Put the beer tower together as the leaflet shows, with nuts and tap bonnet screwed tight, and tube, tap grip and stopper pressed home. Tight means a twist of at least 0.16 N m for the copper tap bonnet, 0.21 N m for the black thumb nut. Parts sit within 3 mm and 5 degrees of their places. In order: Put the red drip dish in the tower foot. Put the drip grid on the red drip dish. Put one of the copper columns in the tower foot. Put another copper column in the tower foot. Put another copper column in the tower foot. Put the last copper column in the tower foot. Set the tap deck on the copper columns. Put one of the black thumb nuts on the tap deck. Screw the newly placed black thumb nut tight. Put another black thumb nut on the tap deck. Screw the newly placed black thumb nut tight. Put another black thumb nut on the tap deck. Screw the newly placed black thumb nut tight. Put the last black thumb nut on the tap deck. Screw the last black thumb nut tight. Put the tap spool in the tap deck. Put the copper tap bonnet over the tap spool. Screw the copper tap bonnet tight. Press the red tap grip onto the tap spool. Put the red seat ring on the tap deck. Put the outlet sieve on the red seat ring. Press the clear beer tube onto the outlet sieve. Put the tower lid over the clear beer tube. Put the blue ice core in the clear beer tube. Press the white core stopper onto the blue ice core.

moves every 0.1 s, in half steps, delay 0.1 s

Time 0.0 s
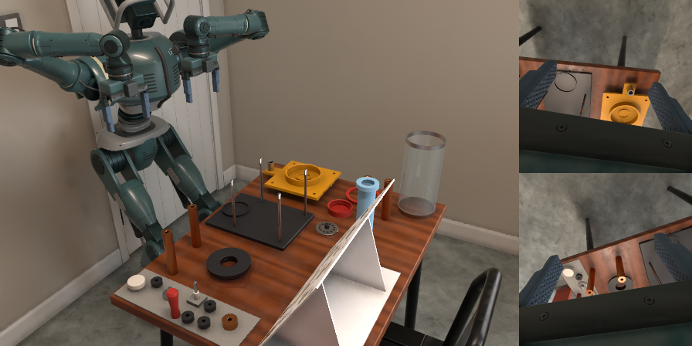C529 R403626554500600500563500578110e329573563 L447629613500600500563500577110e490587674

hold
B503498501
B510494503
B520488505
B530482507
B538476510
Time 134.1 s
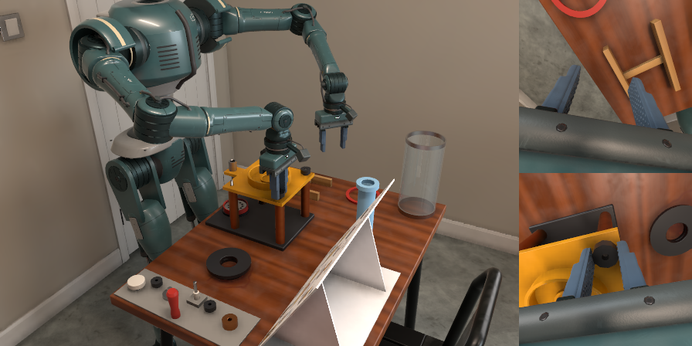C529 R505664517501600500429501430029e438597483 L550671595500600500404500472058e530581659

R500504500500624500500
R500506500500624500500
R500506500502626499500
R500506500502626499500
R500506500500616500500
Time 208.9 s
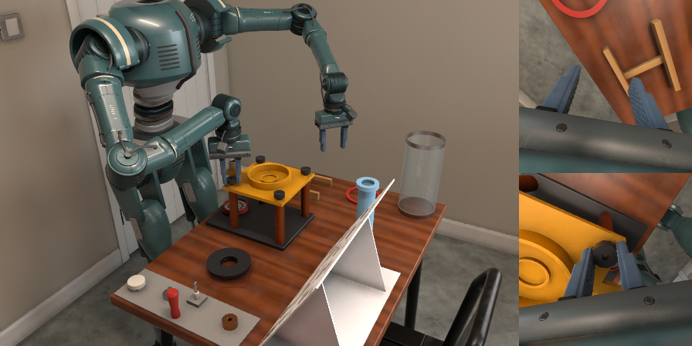C529 R472664538502600500400502509027e417625488 L550671595500600500404500472058e530581659

R500504500500530500500
hold
hold
R500504500499500498512
hold
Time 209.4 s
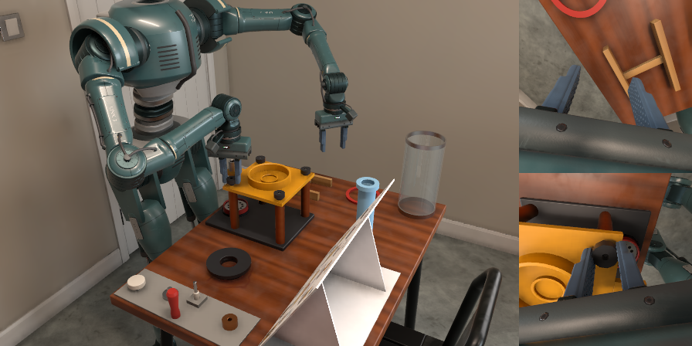C529 R472664538502600500402502522028e417626488 L550671595500600500404500472058e530581659

hold
hold
R499498498500492500500
R500498500500450500500
R502500499500406500500
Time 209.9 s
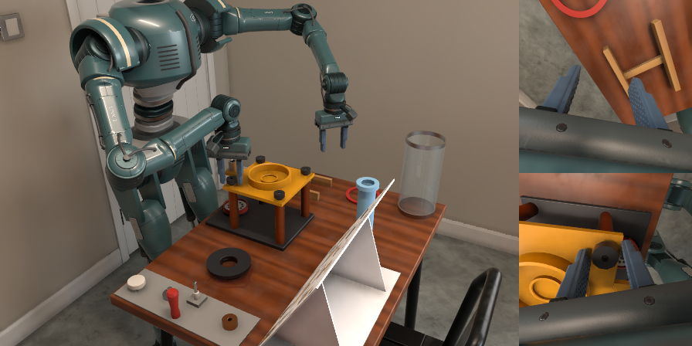C529 R472664537502600500401502516039e417626488 L550671595500600500404500472058e530581659

R502500499500382500500
R500500500500378500500
R500498500500378500500
R500498500500378500500
R500500500500378500500
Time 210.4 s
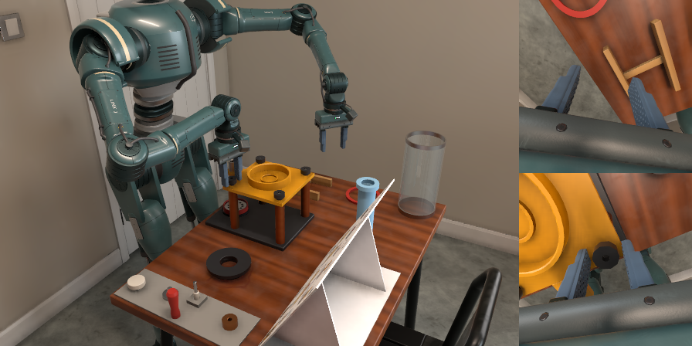C529 R472664538502600500447501415039e421616482 L550671595500600500404500472058e530581659

R500500500500376500500
R499500498500376500500
R500500500499376498500
R500500500499378498500
R500500500500378500500
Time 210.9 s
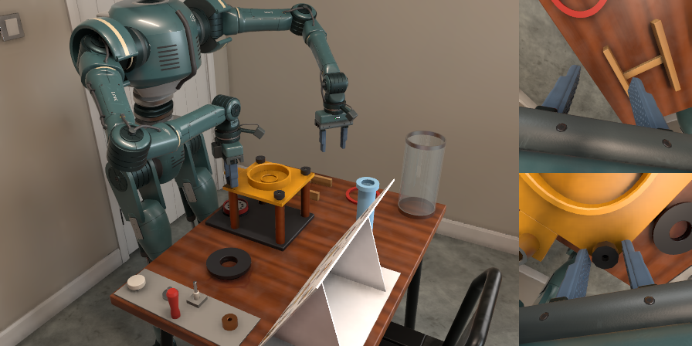C529 R472664537502600500544499410039e423609479 L550671595500600500404500472058e530581659

R500500500500376500500
R500500500500374500500
R500498500498376501500
R500498500498376501500
R500500500500376500500
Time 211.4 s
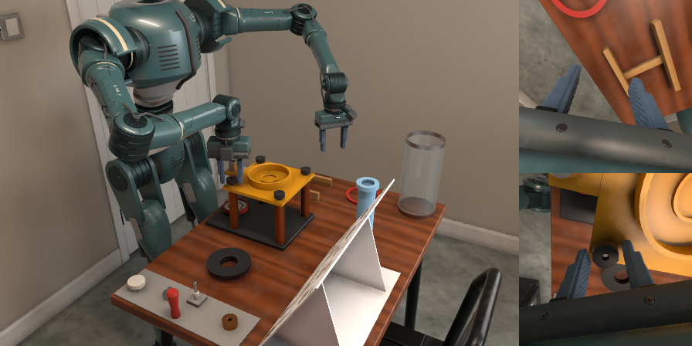C529 R472664537501600500599499511039e427601477 L550671595500600500404500472058e530581659

R500500500500376500500e511470496
R500498500500378500500
R500498500500376500500
R500500500500378500500
R500500500500384500487
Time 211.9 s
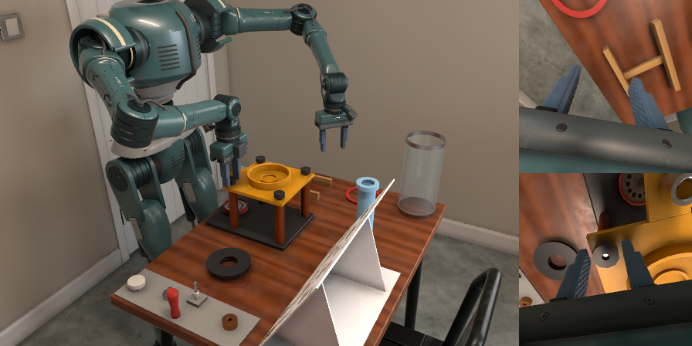C529 R472664537501600501543499590039e429595477 L550671595500600500404500472058e530581659

R500500500500426500500
R500500500500472500500
hold
R500500500500508500500
R500500500500550500496
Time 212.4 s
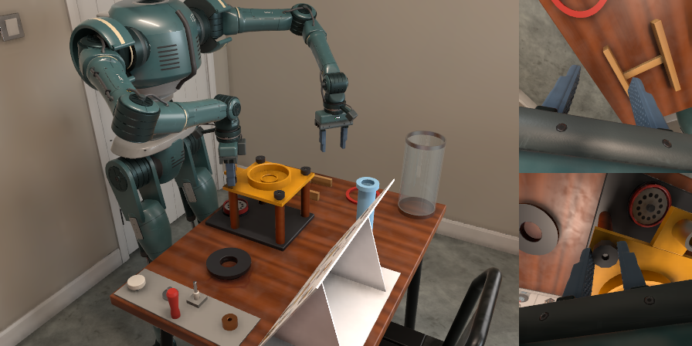C529 R472664537501600501502499600028e430592477 L550671595500600500404500472058e530581659

R500500500500596500500
R500500500500620500500e494518501
R500500500500622500500
R500500500501622502500
R500500500503624501500
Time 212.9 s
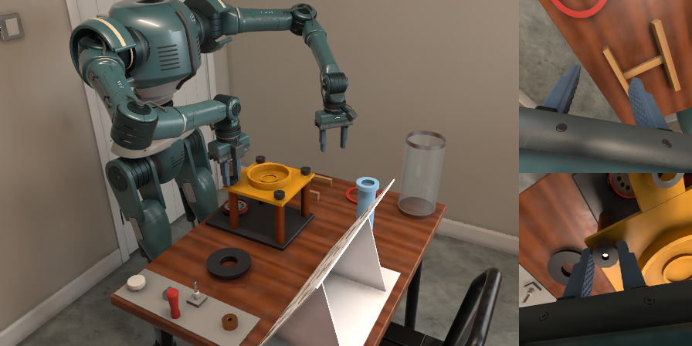C529 R472664537501600500579499562028e429596477 L550671595500600500404500472058e530581659

R500500500500624500500
R500500500500624500500
R500500500500624500500
R500500500500624500500
R500500500500624500500
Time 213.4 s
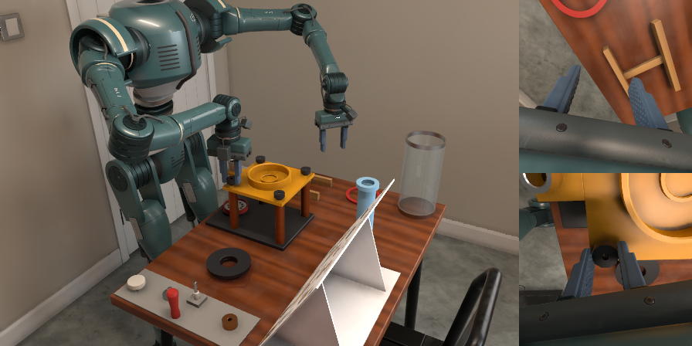C529 R472664537501600500584499446028e425605478 L550671595500600500404500472058e530581659

R500500500500624500500
R500500500500622500500
R502500499502622499500
R502500499502624499500
R502502499500626500500e490526511
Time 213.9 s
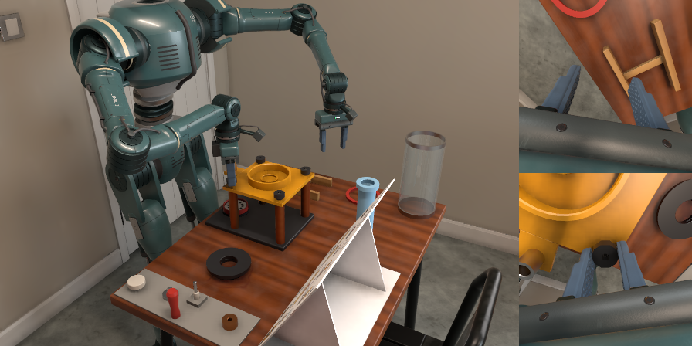C529 R472664537502600501489501401028e421613481 L550671595500600500404500472058e530581659

R502502499500626500500
R502502499500624500500
R500502500500624500500
R498502501501624502500
R499502503502624499500
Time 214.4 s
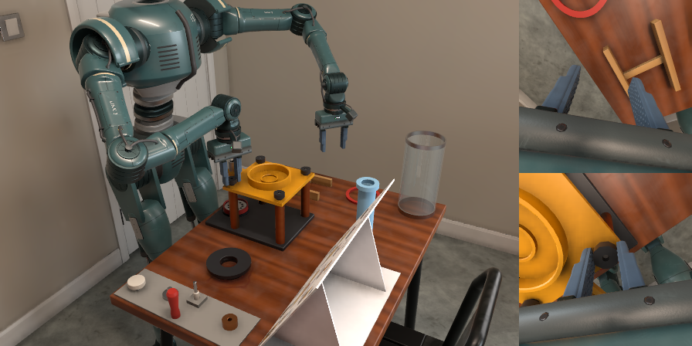C529 R472664537502600500410502457027e419619484 L550671595500600500404500472058e530581659

R499502503502616499500
R501502502502574499500
hold
R501500502500504500500
hold
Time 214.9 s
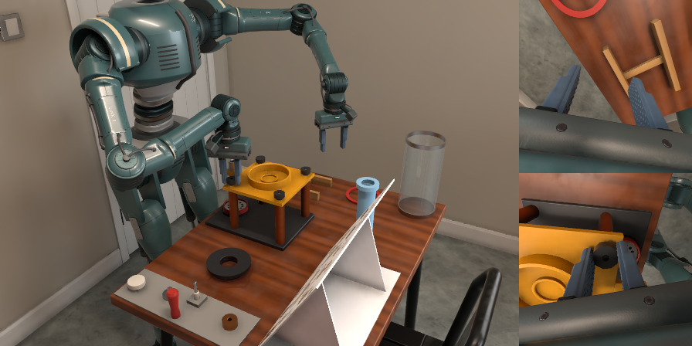C529 R472664537502600500402502522027e417626488 L550671595500600500404500472058e530581659

hold
R501500502502500499512
hold
hold
hold
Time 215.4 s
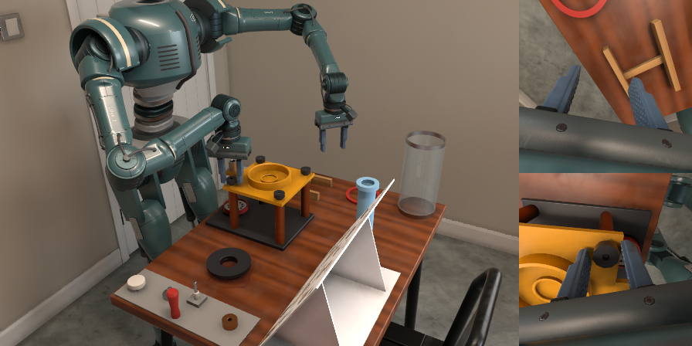C529 R473664537502600500403502522039e417626488 L550671595500600500404500472058e530581659

R500502500500490500500
R500500500500450500500
R500500500500406500500
R500500500500382500500
R499500498500378500500
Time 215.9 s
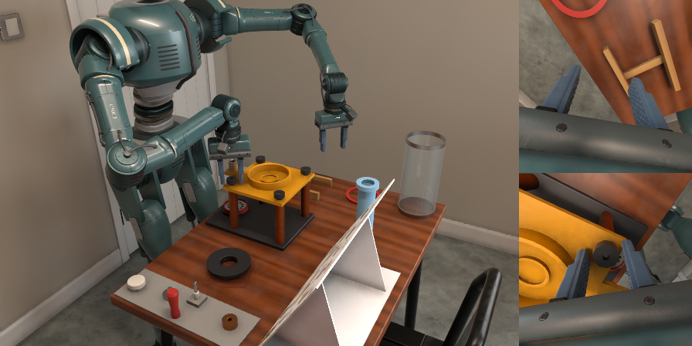C529 R472664538502600501406502466039e418621485 L550671595500600500404500472058e530581659

R499500498500376500500
R500500500499376498500
R501500502499376498500
R500500500500376500500
R500500500500378500500
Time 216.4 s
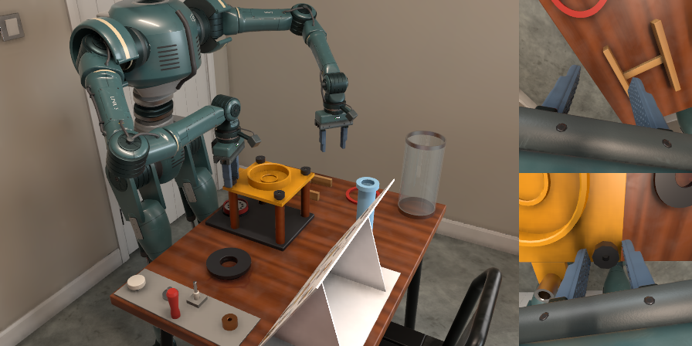C529 R472664538502600500479501402039e421614481 L550671595500600500404500472058e530581659

R500500500500376500500e515462486
R500498500500378500500
R500498500500378500500
R500500500500378500500
R500500500499376498500
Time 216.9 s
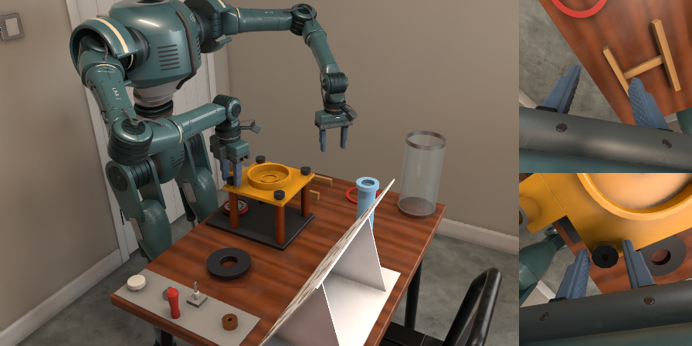C529 R472664537501600501578499438039e425605478 L550671595500600500404500472058e530581659

R500500500499376498500
R500500500500376500500
R500500500500376500500
R500500500500376500500
R500500500498376501500
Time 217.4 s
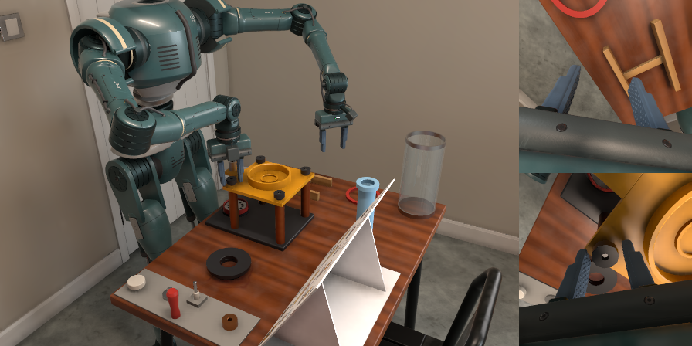C529 R472664537501600501584498554039e428597477 L550671595500600500404500472058e530581659

R500500500498378501500
R500500500500378500500
R500500500500376500500
R500500500500376500500e514468501
R500498500500384500486
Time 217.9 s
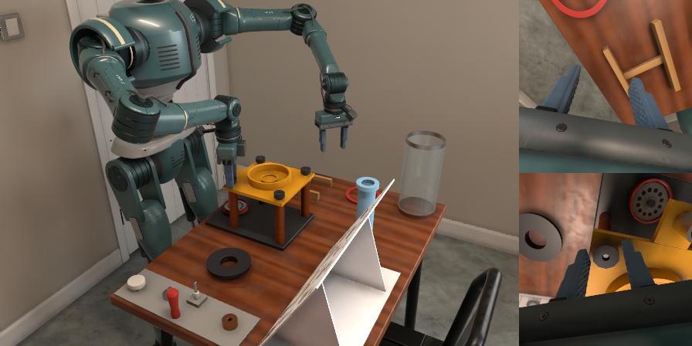C529 R472665537501600500489500599039e431591477 L550671595500600500404500472058e530581659

R500498500500426500500
R500500500500472500500
hold
R500502500500508500500
R500502500500550500496
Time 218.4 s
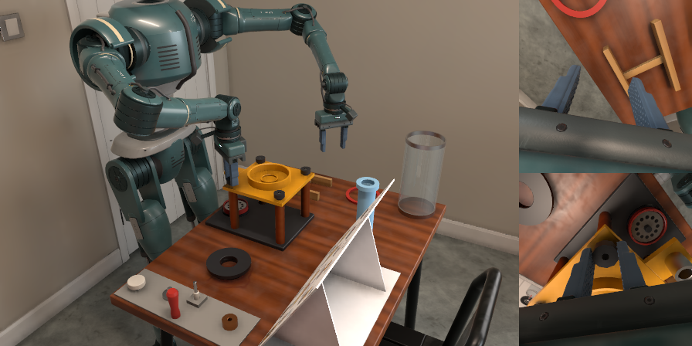C529 R472664537501600501457500590028e432588477 L550671595500600500404500472058e530581659

R500502500500596500500
R500502500500620500500
R500502500500624500500
R500502500500626500500
R500502500500626500500
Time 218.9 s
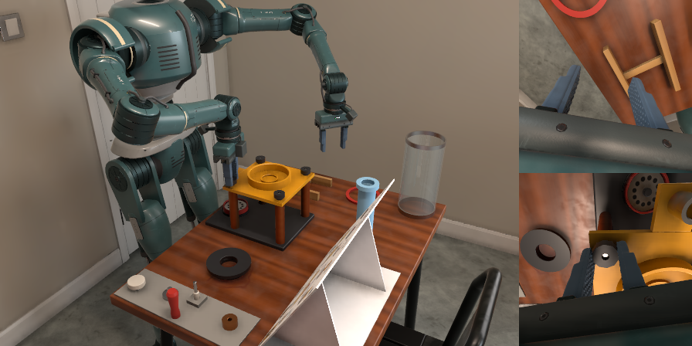C529 R472664537501600500554499584028e429594477 L550671595500600500404500472058e530581659

R500502500502626499500
R500502500502624499500
R500502500502624499500
R500502500500624500500e490522503
R500502500500624500500
